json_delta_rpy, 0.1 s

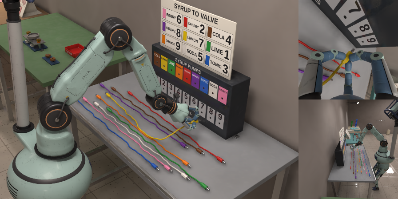R 568 -174 93, 73 -20 -65, 9 -92 39, 12, tips 0 -16 133, 9 5 130, -13 8 133. Base. Camera -477 -1204 1101, 52 68 -52, 79 -61 0

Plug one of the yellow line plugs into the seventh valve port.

{"arm": {"position": {"x": 6.5, "y": 13.1, "z": -0.9}, "rotation": {"roll": 0.4, "pitch": 0.7, "yaw": 3.7}, "grip": 0.00}}
